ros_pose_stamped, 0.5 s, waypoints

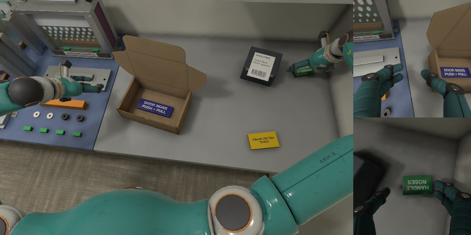R 585 -619 828, 39 2 -92, 8 -100 2, 91, tips 0 -55 146, 12 53 147, -12 54 147. L 542 155 915, 56 -32 -76, -44 -90 5, 36, tips 0 27 145, 12 -26 147, -12 -26 146. Base. Camera 107 -158 1505, 42 5 -90, -7 -99 -8
right_pose: {position: {x: 0.5847, y: -0.6193, z: 0.8282}, orientation: {x: -0.979, y: -0.041, z: -0.198, w: 0.000}}
right_gripper: {position: 0.0915}
right_thumb: {thumb_x: 0.0000, thumb_y: -0.0549, thumb_z: 0.1459}
right_index: {index_x: 0.0115, index_y: 0.0535, index_z: 0.1472}
right_middle: {middle_x: -0.0115, middle_y: 0.0538, middle_z: 0.1471}
left_pose: {position: {x: 0.5421, y: 0.1554, z: 0.9149}, orientation: {x: 0.917, y: -0.201, z: 0.330, w: 0.101}}
left_gripper: {position: 0.0361}
left_thumb: {thumb_x: 0.0000, thumb_y: 0.0271, thumb_z: 0.1453}
left_index: {index_x: 0.0115, index_y: -0.0260, index_z: 0.1465}
left_middle: {middle_x: -0.0115, middle_y: -0.0262, middle_z: 0.1461}
base: {forward: 0.0000, left: 0.0000, turn_left: 0.000}

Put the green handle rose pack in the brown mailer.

right_pose: {position: {x: 0.5940, y: -0.6242, z: 0.8235}, orientation: {x: -0.979, y: -0.040, z: -0.201, w: -0.002}}
right_gripper: {position: 0.0919}
right_thumb: {thumb_x: 0.0000, thumb_y: -0.0547, thumb_z: 0.1458}
right_index: {index_x: 0.0115, index_y: 0.0535, index_z: 0.1468}
right_middle: {middle_x: -0.0115, middle_y: 0.0537, middle_z: 0.1467}
left_pose: {position: {x: 0.5422, y: 0.1551, z: 0.9144}, orientation: {x: 0.917, y: -0.200, z: 0.329, w: 0.102}}
left_gripper: {position: 0.0362}
left_thumb: {thumb_x: 0.0000, thumb_y: 0.0254, thumb_z: 0.1448}
left_middle: {middle_x: -0.0115, middle_y: -0.0264, middle_z: 0.1461}
